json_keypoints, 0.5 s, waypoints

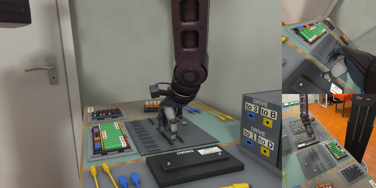R 298 -349 75, -1 0 -100, 57 82 0, 44, tips 13 11 105, 20 67 105, 5 68 105, -9 34 56, -18 33 50. Base. Camera -119 -626 290, 73 64 -22, 65 -76 -5
{"arm": {"points": [298.9, -349.2, 194.7, 279.6, -375.1, 74.8, 316.3, -322.8, 74.6], "thumb": [12.7, 11.3, 104.7], "index": [20.0, 67.5, 105.3], "middle": [4.8, 68.1, 105.3], "ring": [-8.5, 33.7, 55.6], "little": [-18.3, 32.7, 50.5]}, "base": [0.0, 0.0, 0.000]}

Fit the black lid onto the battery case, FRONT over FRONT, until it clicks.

{"arm": {"points": [298.6, -426.6, 162.8, 280.1, -452.4, 42.8, 317.1, -400.5, 42.8], "thumb": [12.8, 10.5, 104.7], "index": [20.0, 67.3, 105.3], "middle": [4.9, 67.9, 105.2], "ring": [-8.6, 34.2, 54.9], "little": [-18.1, 32.7, 50.5]}, "base": [0.0, 0.2, 0.000]}
